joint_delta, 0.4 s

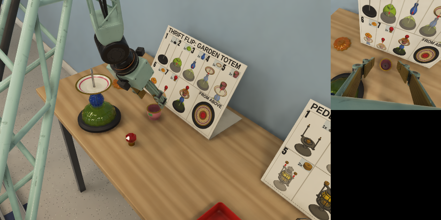R joints -18 53 110 -114 18 -34, 884 180 103, 48 -14 -87, -28 -96 0, 90. Torso joints 228. Base. Camera 41 -187 807, 72 26 -64, 35 -94 1

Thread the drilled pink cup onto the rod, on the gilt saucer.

R501509499474510530500 B500500500
